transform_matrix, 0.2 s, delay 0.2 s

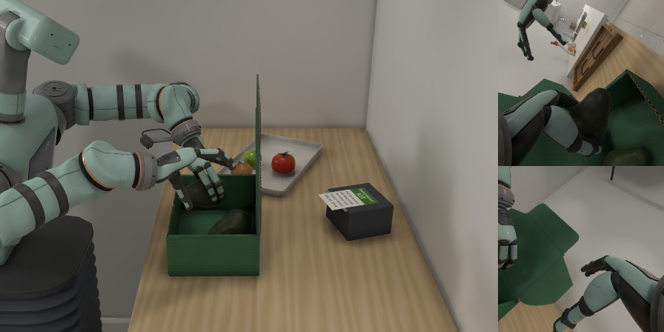R 502 -243 1119, 58 27 -76, 69 32 65, 81, tips 13 -10 103, 18 89 104, 3 90 105. L 494 -63 1011, 32 1 -95, -43 90 -13, 56, tips 13 -3 105, 18 -72 106, 3 -71 105. Base. Camera 571 -1232 1627, 0 90 -43, 100 0 0
right matrix: -0.424 0.692 0.584 0.502 0.906 0.324 0.274 -0.243 0.000 0.645 -0.764 1.119; gripper: 0.081; thumb: 0.013 -0.010 0.103; index: 0.018 0.089 0.104; middle: 0.003 0.090 0.105
left matrix: -0.847 -0.425 0.318 0.494 -0.445 0.895 0.010 -0.063 -0.289 -0.133 -0.948 1.011; gripper: 0.056; thumb: 0.013 -0.003 0.105; index: 0.018 -0.072 0.106; middle: 0.003 -0.071 0.105
base: 0.000 0.000 0.000

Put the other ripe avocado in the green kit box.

right matrix: -0.425 0.691 0.584 0.502 0.905 0.325 0.274 -0.243 0.000 0.645 -0.764 1.120
left matrix: -0.857 -0.401 0.325 0.492 -0.428 0.904 -0.014 -0.082 -0.288 -0.151 -0.946 1.009; gripper: 0.042; thumb: 0.014 -0.017 0.105; index: 0.018 -0.065 0.105; middle: 0.003 -0.067 0.105
